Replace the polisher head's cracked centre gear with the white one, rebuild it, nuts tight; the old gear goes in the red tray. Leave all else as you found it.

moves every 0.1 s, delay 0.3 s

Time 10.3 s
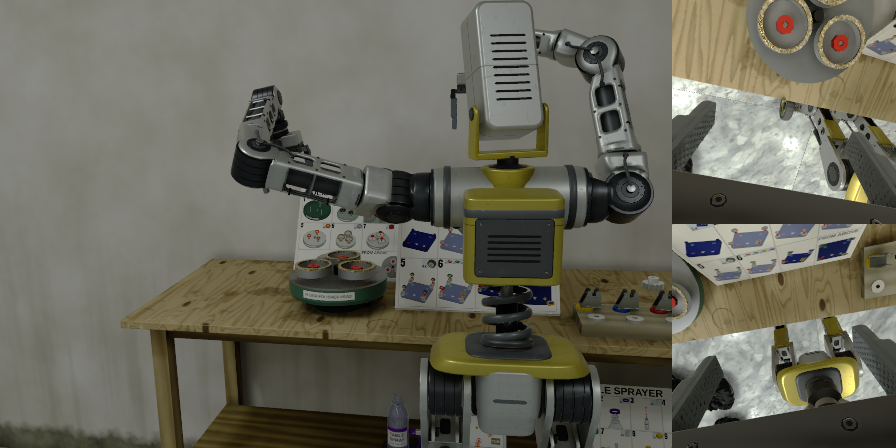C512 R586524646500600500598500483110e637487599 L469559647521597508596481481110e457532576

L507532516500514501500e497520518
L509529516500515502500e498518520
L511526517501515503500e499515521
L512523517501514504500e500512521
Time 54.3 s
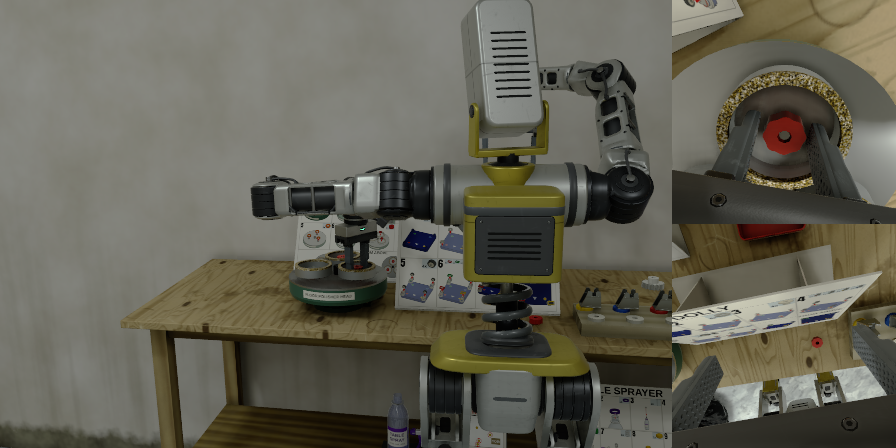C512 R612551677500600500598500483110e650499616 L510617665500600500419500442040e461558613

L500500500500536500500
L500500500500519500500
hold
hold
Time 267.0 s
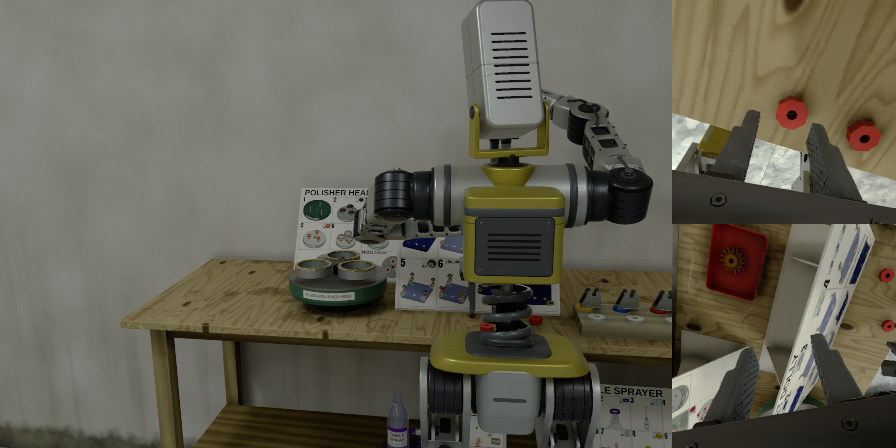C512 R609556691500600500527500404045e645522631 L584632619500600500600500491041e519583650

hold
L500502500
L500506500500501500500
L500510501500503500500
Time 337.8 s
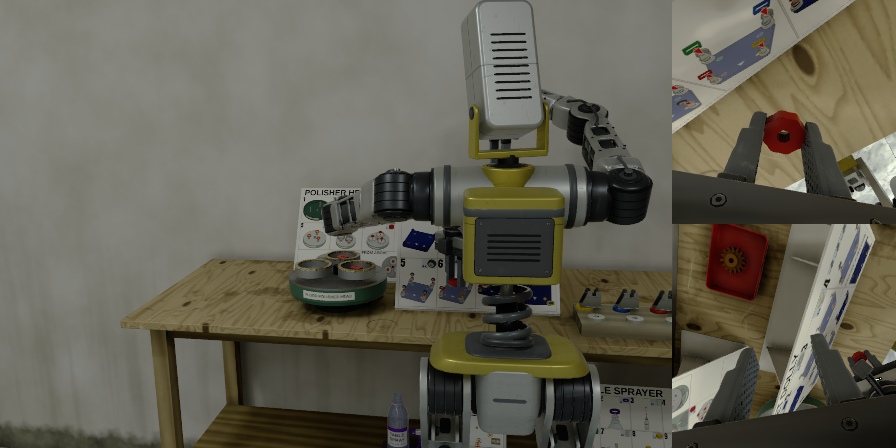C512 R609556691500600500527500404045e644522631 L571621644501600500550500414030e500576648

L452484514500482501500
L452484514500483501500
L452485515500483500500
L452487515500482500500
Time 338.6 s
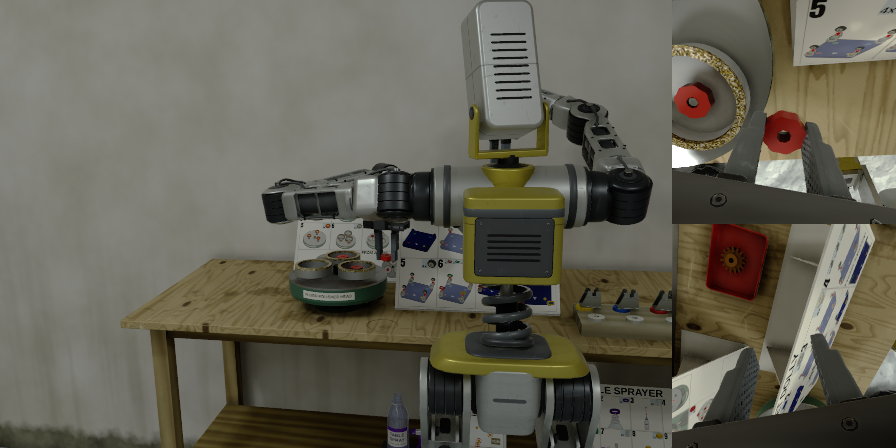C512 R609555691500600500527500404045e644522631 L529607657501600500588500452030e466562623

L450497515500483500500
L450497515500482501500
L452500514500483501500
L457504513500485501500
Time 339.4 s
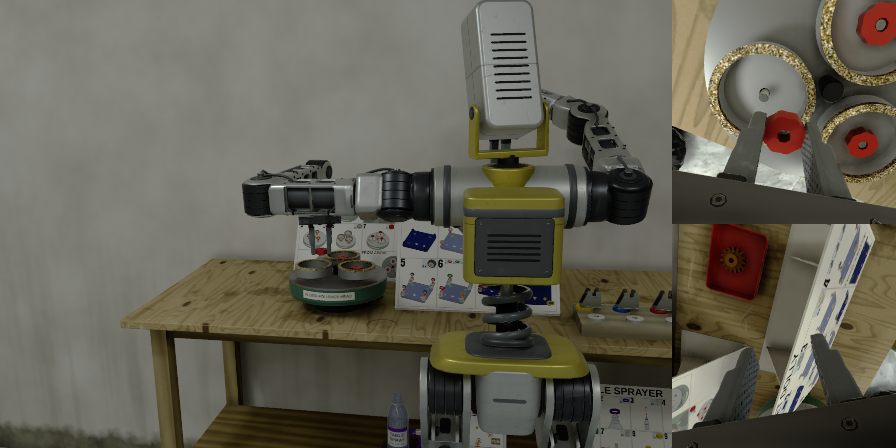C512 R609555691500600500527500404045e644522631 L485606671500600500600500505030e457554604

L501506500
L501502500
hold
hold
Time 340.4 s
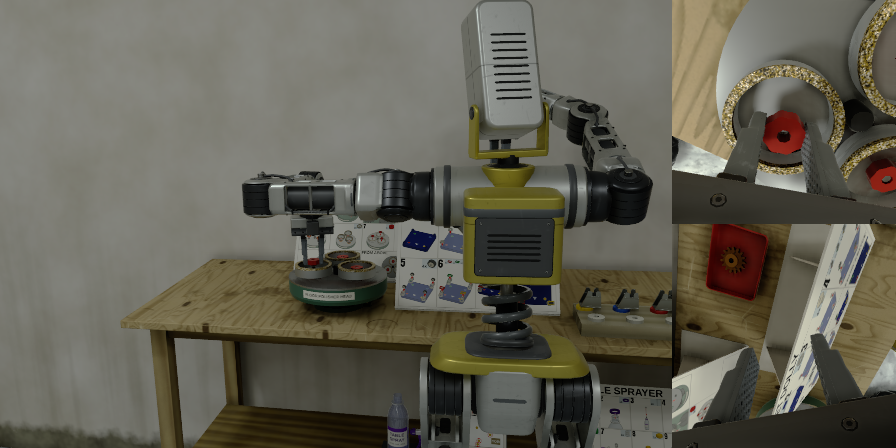C512 R609555691500600500527500404045e644522631 L481613672500600500600500510030e457554604

L500505500
L500505500
L500504500
hold
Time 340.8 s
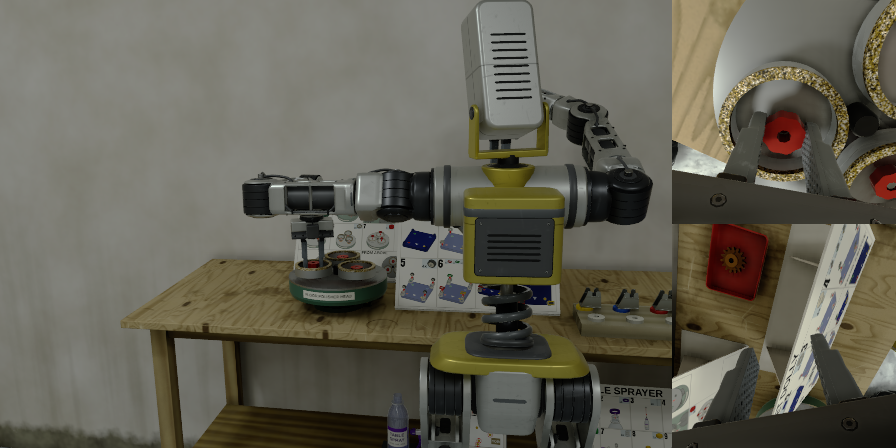C512 R609555691500600500527500404045e644522631 L481615672500600500600500510030e457555604

hold
L500502500500523500500
L500502500500547500500
L500502500500555500500
L500502500500555500500
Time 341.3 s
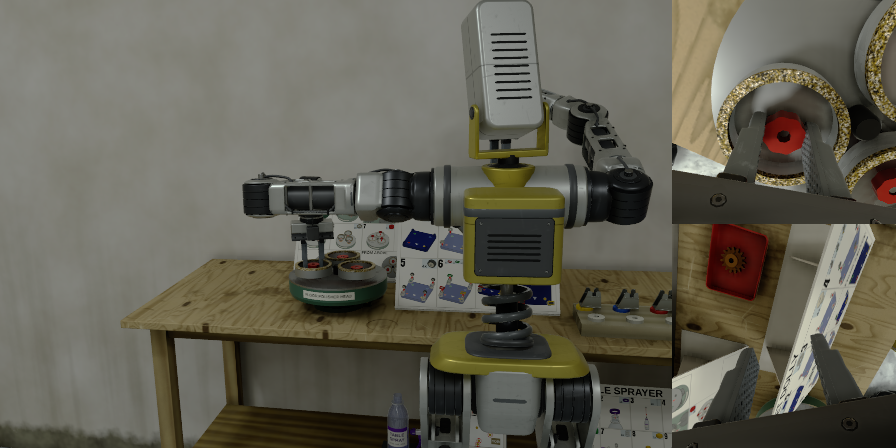C512 R609555691500600500527500404045e644522631 L481616672500600500600500510030e457555604

L500502500500556500500
L500502500500556500500
L500502500500556500500
L500502500500556500500
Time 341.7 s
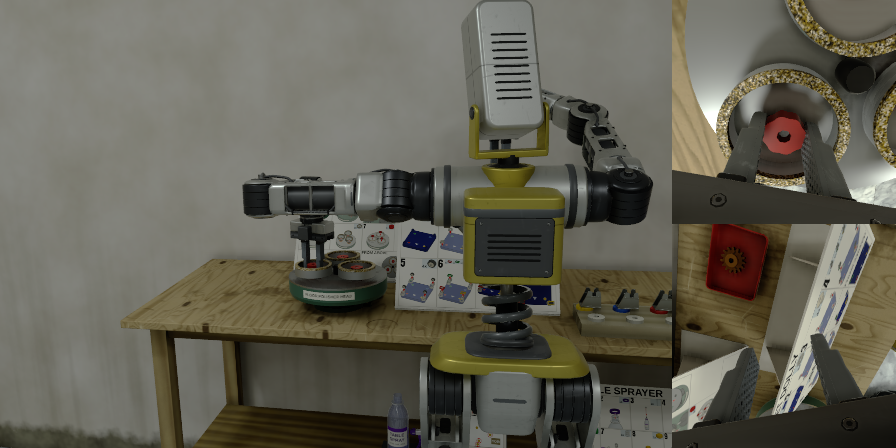C512 R609555691500600500527500404045e644522631 L481616672500600500579500439030e457555604

L500502500500556500500
L500502500500556500500
L500502500500556500500
L500502500500556500500
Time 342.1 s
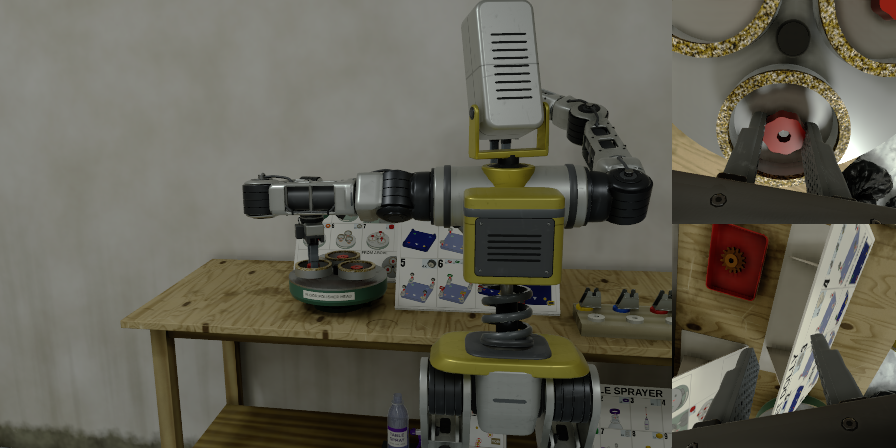C512 R609555691500600500527500404045e644522631 L481616672500600500518500402030e457555604

L500502500500556500500
L500502500500556500500
L500502500500556500500
L500502500500553500500
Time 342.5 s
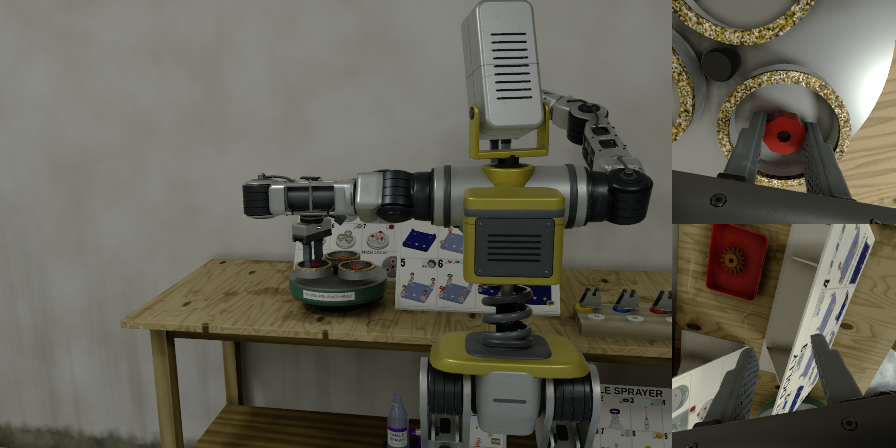C512 R609555691500600500527500404045e644522631 L481616672500600500439500420030e457555604

L500502500500537500500
L500502500500519500510
L500502500500508500500
hold
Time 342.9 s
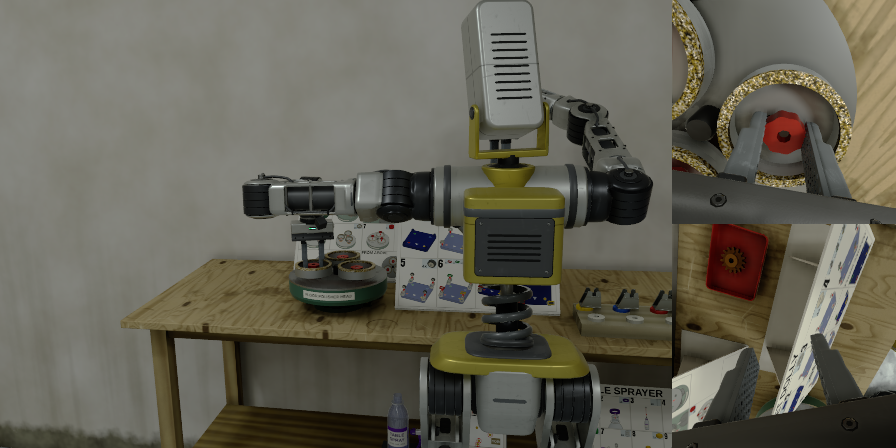C512 R609555691500600500527500404045e644522631 L481616672500600500400500500030e457555604

hold
hold
hold
L500499500500477500500
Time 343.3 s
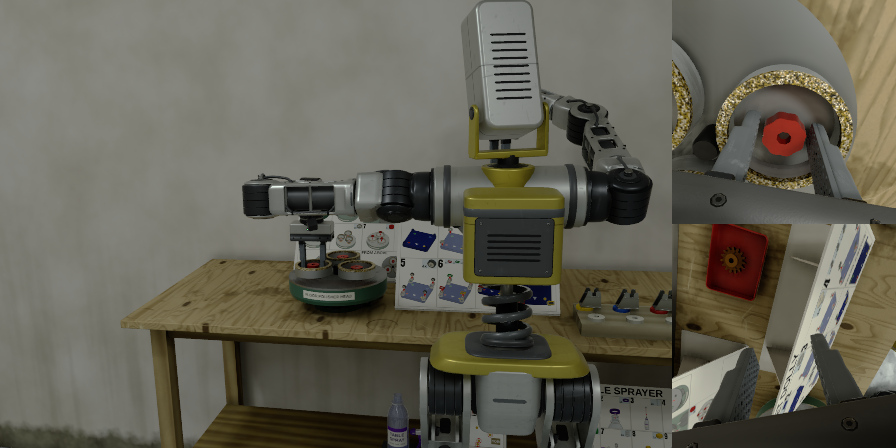C512 R609555691500600500527500404045e644522631 L481617672500600500402500518040e457555604

L500499500500454500500
L500500500500446500500
L500500500500445500500
L500500500500445500500
L500500500500445500500
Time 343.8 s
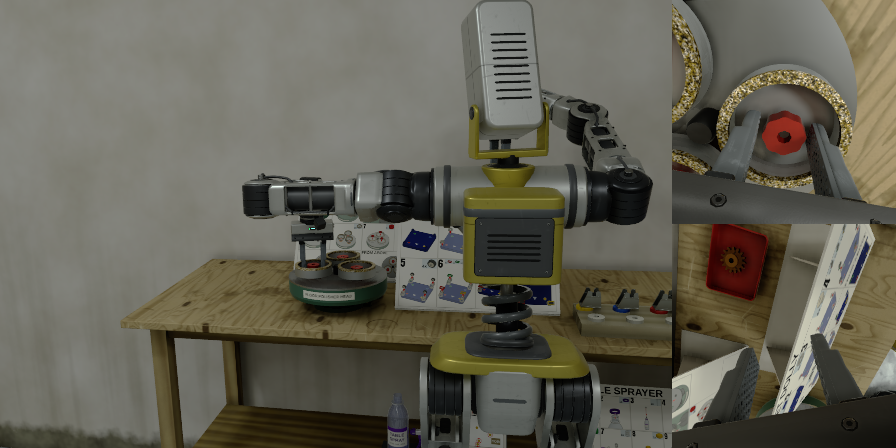C512 R609555691500600500527500404045e644522631 L481616672500600500401500484040e457555604

L500500500500445500500
L500500500500445500500
L500500500500445500500
L500500500500445500500
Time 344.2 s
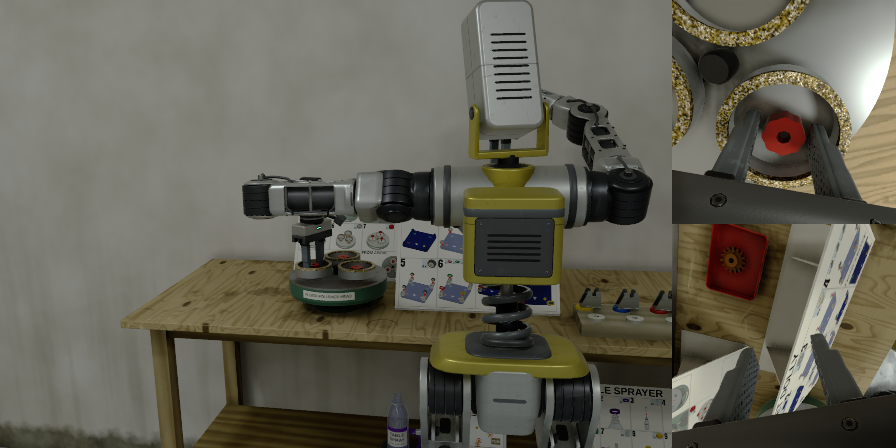C512 R609555691500600500527500404045e644522631 L481616672500600500437500422040e457555604

L500499500500445500500
L500499500500445500500
L500500500500445500500
L500500500500445500500
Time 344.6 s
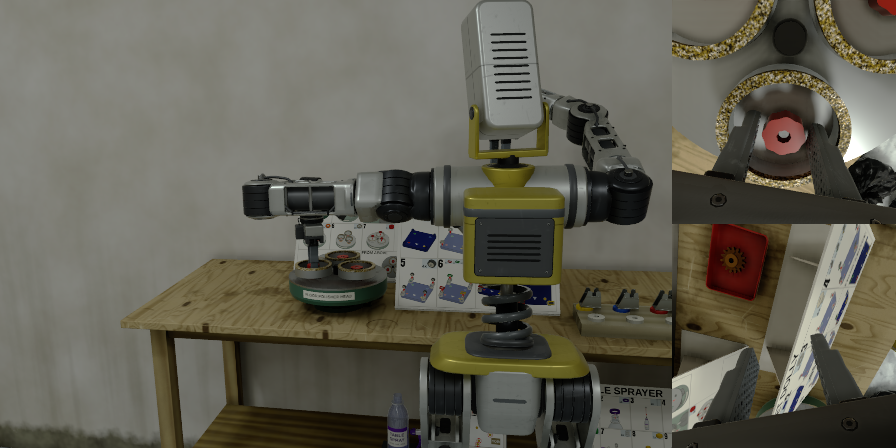C512 R609555691500600500527500404045e644522631 L481616672500600500525500403040e457555604

L500500500500445500500
L500500500500445500500
L500500500500445500500
L500500500500445500500
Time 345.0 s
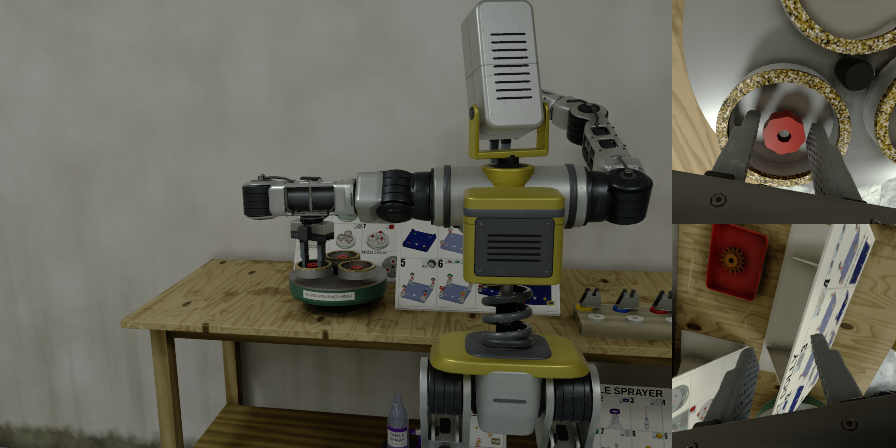C512 R609555691500600500527500404045e644522631 L481616672500600500583500445040e457556604

L501500500500445500500
L501500500501445500500
L500500500501446500500
L499499500500446500500
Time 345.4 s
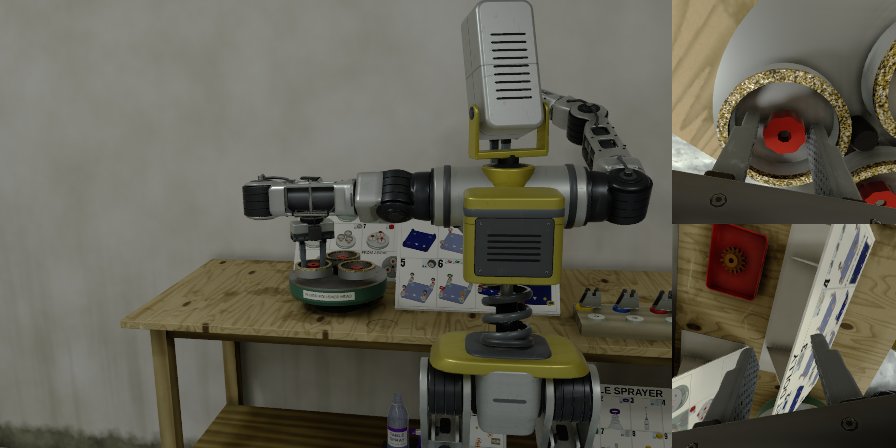C512 R609555691500600500527500404045e644522631 L481616672500600500597500525040e457556604

L500499500500445500500
L501500500500445500500
L500500500500445500500
L500500500501448500500
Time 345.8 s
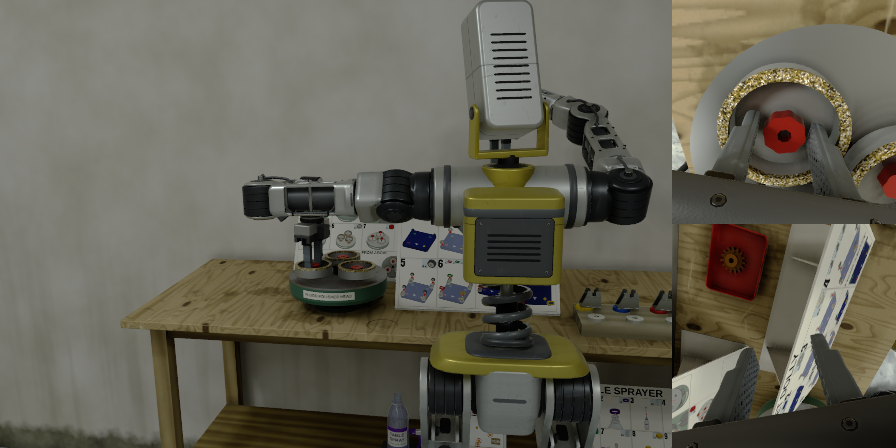C512 R609555691500600500527500404045e644522631 L481616672500600500538500593040e457556604

L500500500501464500500
L500500500500481500500
hold
L500500500500498500500
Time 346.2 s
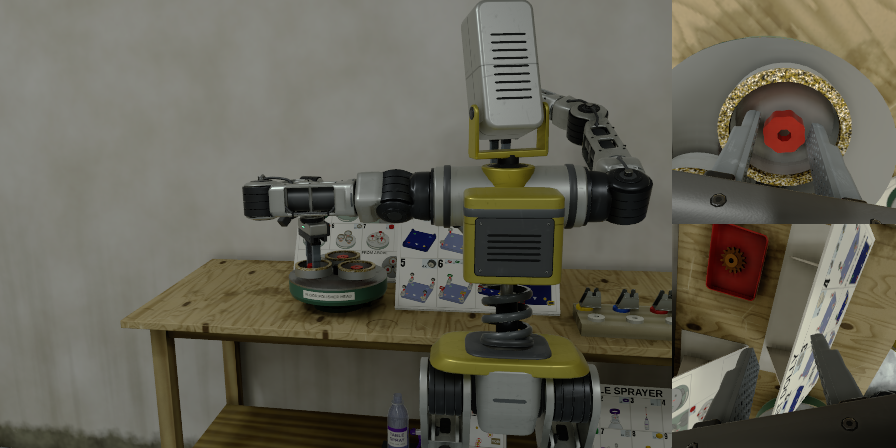C512 R609555691500600500527500404045e644522631 L481616672500600500467500594040e457556604

hold
L500500500500500500460
hold
hold
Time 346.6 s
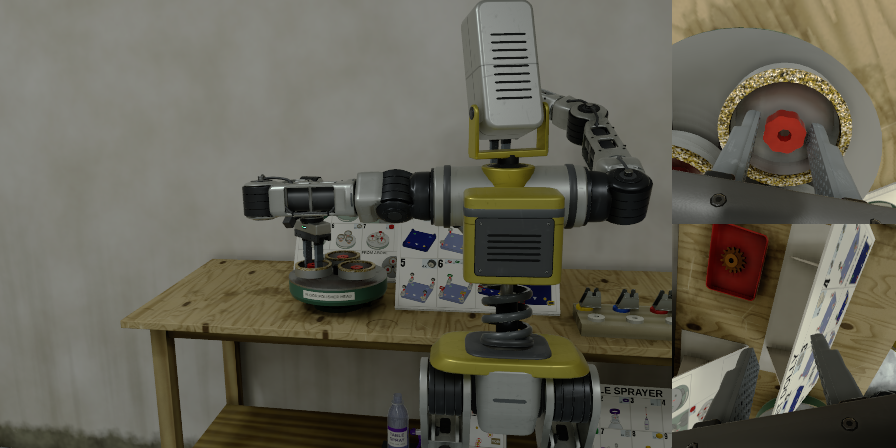C512 R609555691500600500527500404045e644522631 L481616672500600500443500582040e457556604

hold
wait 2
L500500500500524500500
L500500500500547500500
L500500500500554500500
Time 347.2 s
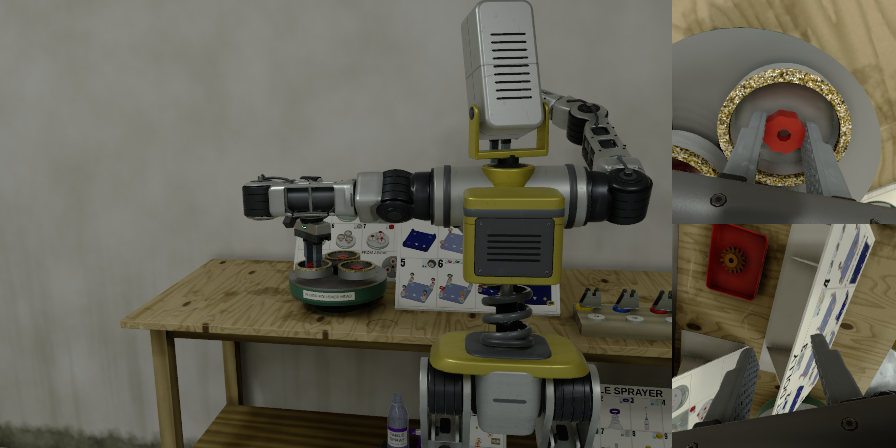C512 R609555691500600500527500404045e644522631 L481616672500600500443500582030e457556604

L500500500500555500500
L500500500500555500500
L500500500500555500500
L500500500499555500500
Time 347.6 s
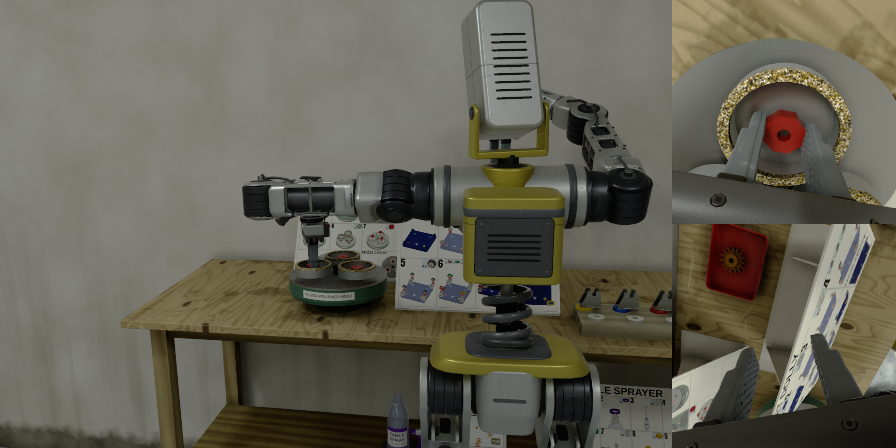C512 R609555691500600500527500404045e644522631 L481616672500600500484500599030e457556604

L500500500499555500500
L500500500500555500500
L500500500500555500500
L500500500500555500500
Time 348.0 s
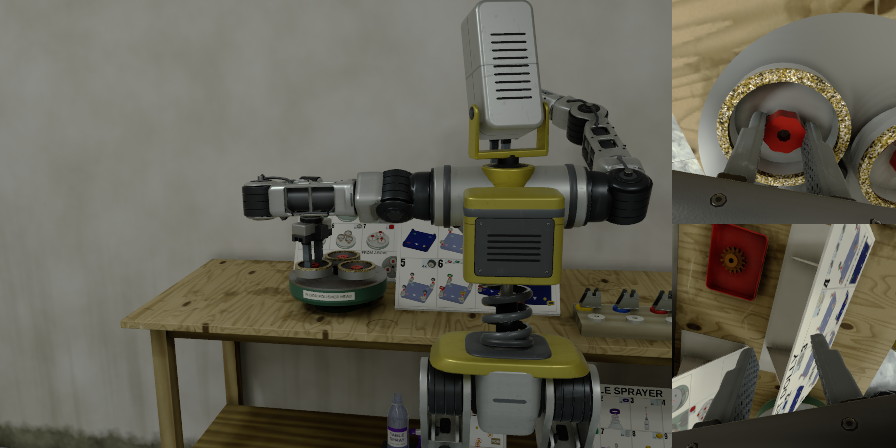C512 R609555691500600500527500404045e644522631 L481616672500600500570500571030e457556604

L500500500500555500500
L500500500500555500500
L500500500500555500500
L500500500500555500500
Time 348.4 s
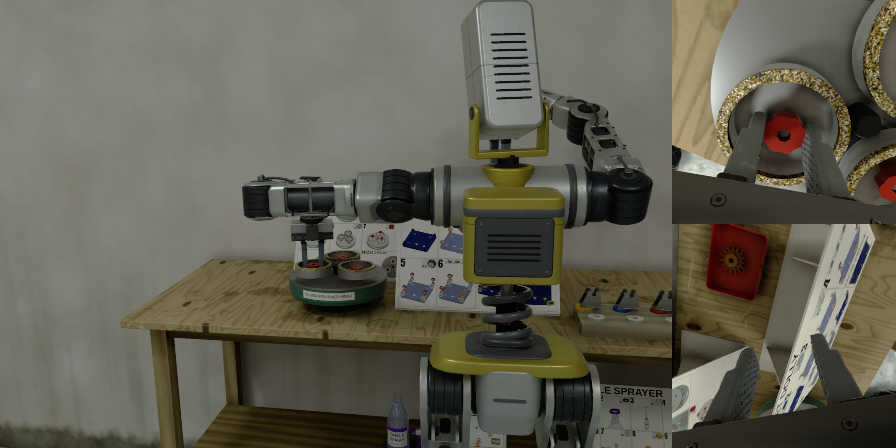C512 R609555691500600500527500404045e644522631 L481616672500600500600500506030e457556604

L500500500500555500500
L500500500500555500500
L500500500500555500500
L500500500500555500500
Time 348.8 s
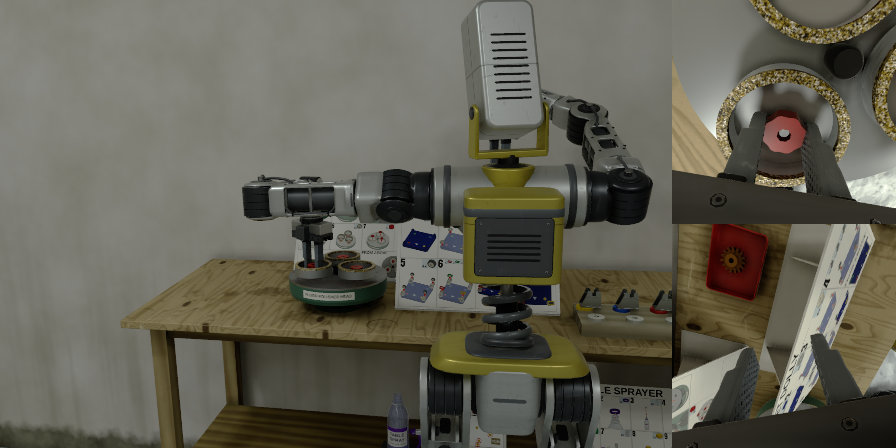C512 R609555691500600500527500404045e644522631 L481616672500600500564500423030e457556604

L500500500500555500500
L500500500500555500500
L500500500500555500500
L500500500500555500500
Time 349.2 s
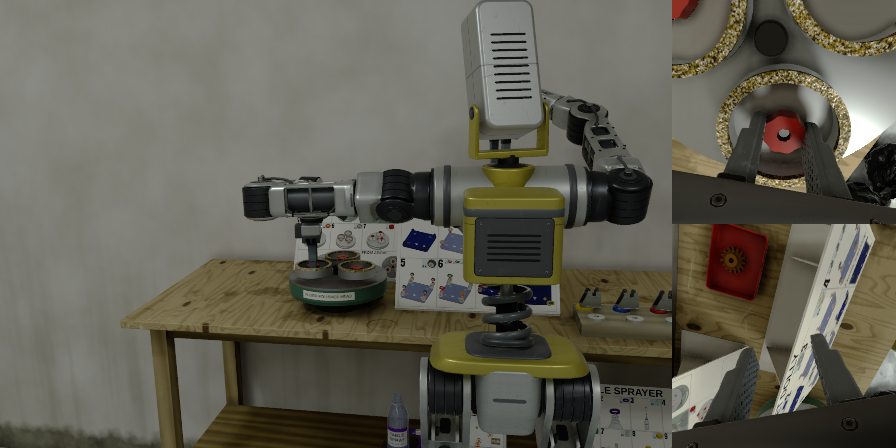C512 R609555691500600500527500404045e644522631 L481616672500600500486500401030e457556604

L500500500500555500500
L500500500500555500500
L500500500500552500500
L500500500500537500500
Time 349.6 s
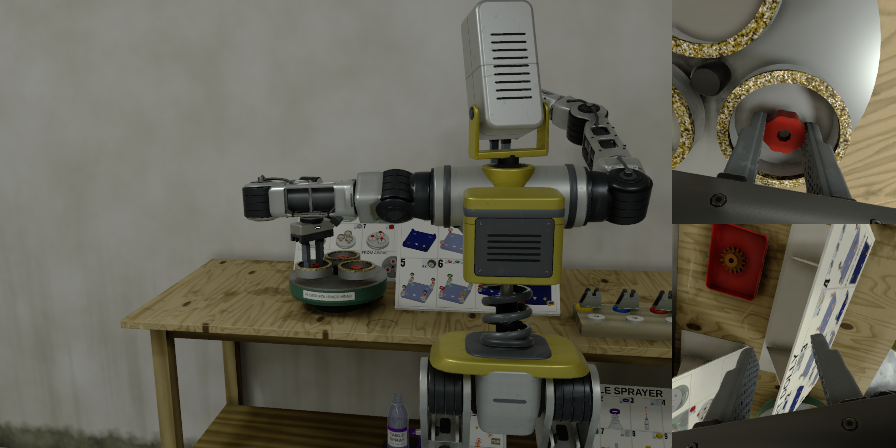C512 R609555691500600500527500404045e644522631 L481616672500600500424500435030e457556604

L500500500500519500510
L500500500500507500500
hold
hold
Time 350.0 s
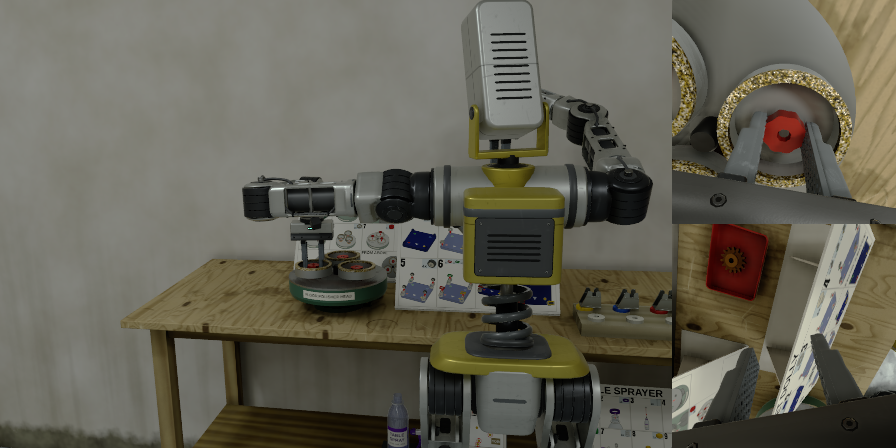C512 R609555691500600500527500404045e644522631 L481616672500600500401500512030e457556604

hold
hold
L500500500500477500500
L500500500500454500500
L500500500500446500500
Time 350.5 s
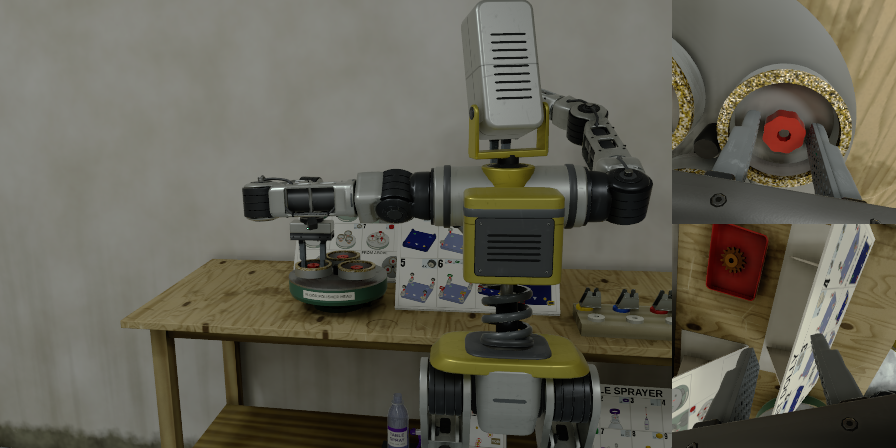C512 R609555691500600500527500404045e644522631 L481616672500600500402500518040e457556604

L500500500500445500500
L500500500500445500500
L500500500500445500500
L500500500500445500500
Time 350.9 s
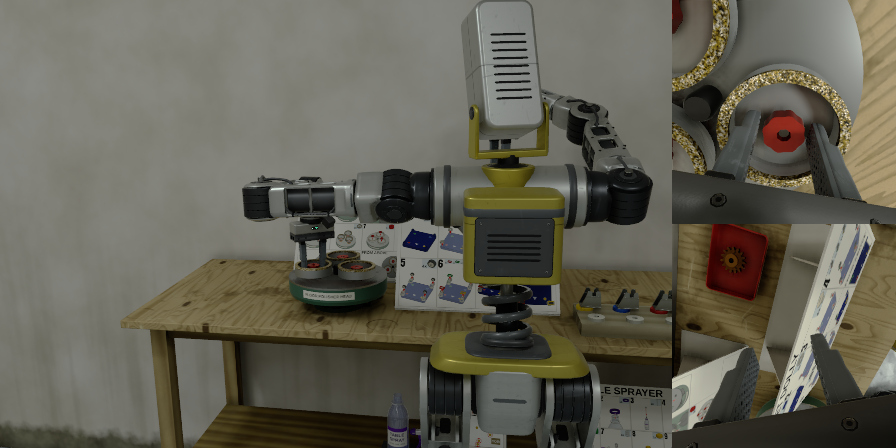C512 R609555691500600500527500404045e644522631 L481616672500600500411500455040e457556604

L500500500500445500500
L500500500500445500500
L500500500500445500500
L500500500500445500500
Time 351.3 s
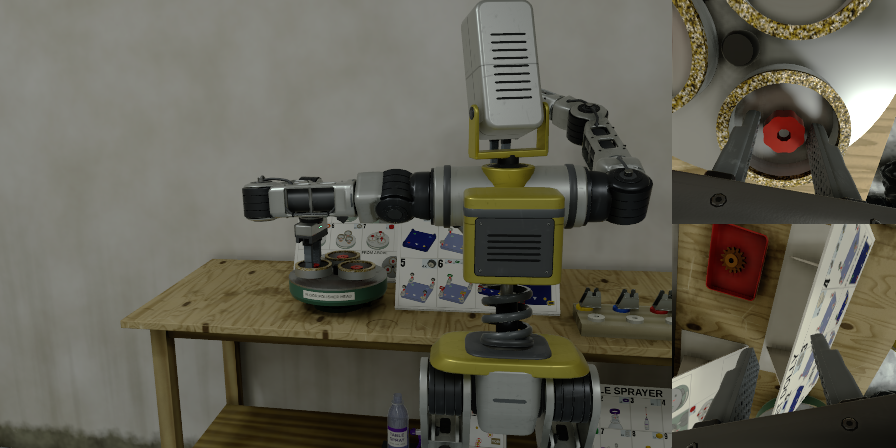C512 R609555691500600500527500404045e644522631 L481616672500600500474500404040e457556604

L500500500500445500500
L500500500500445500500
L500500500500445500500
L500500500500445500500
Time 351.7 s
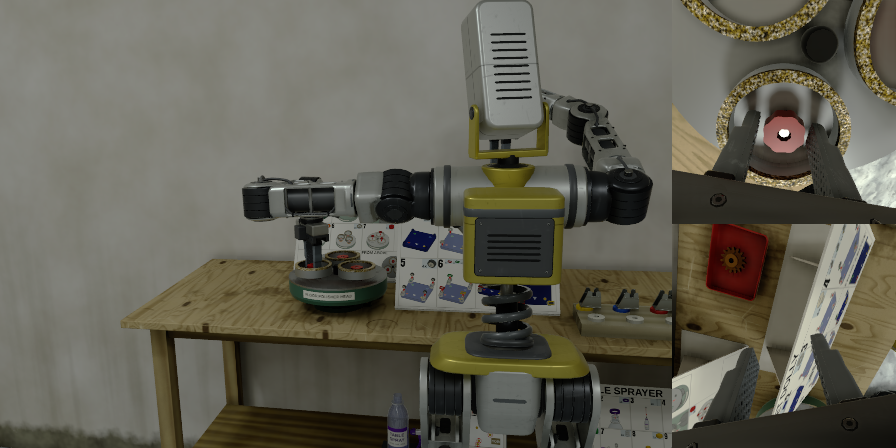C512 R609555691500600500527500404045e644522631 L481616672500600500554500416040e457556604

L500500500500445500500
L501500500500445500500
L501500500500446500500
L500500500500446500500
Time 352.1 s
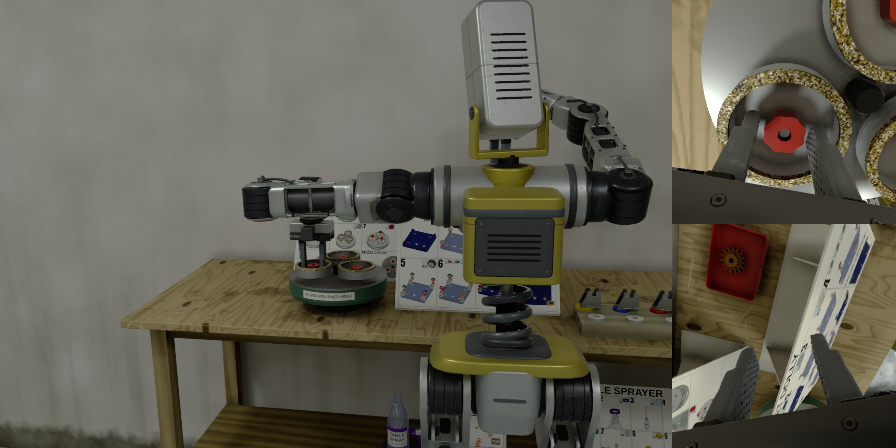C512 R609555691500600500527500404045e644522631 L481616672500600500599500484040e457556604

L500500500500445500500
L500500500500445500500e499497501
L500500500500445500500
L499500500500445500500
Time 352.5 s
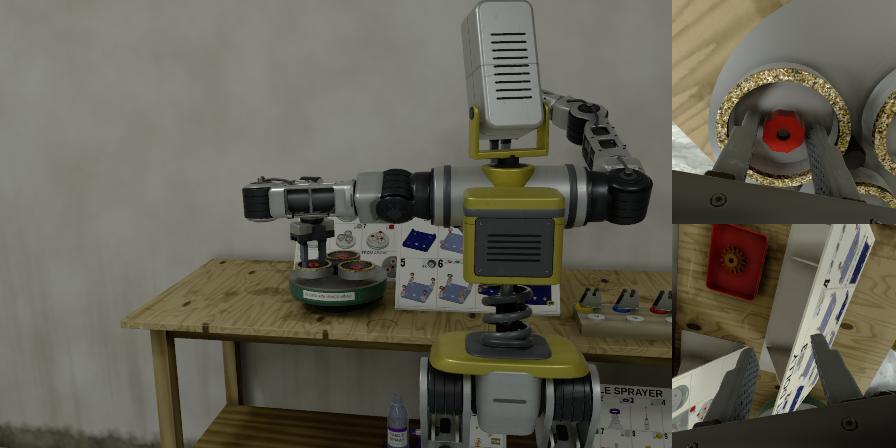C512 R609555691500600500527500404045e644522631 L481616672500600500579500561040e457557604

L500501500500445500500
L500500500501445500500
L500500500501448500500
L500500500500464500500
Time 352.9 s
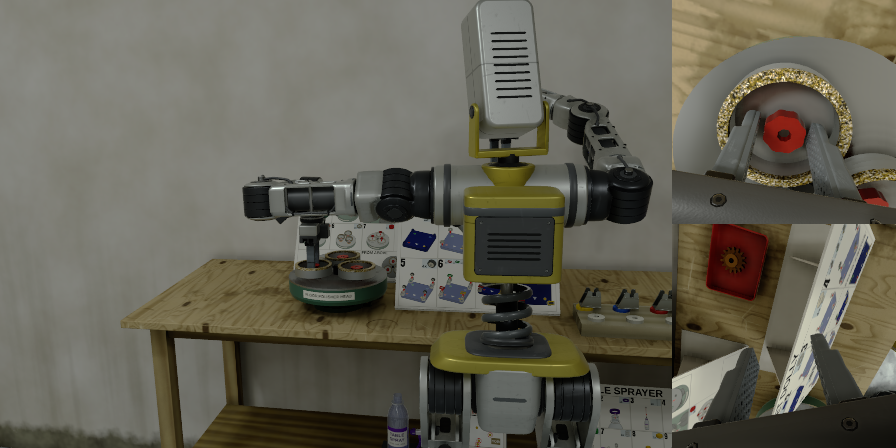C512 R609555691500600500527500404045e645522632 L481616672500600500508500600040e457556604

L500500500500481500500
hold
L500500500500498500500
hold
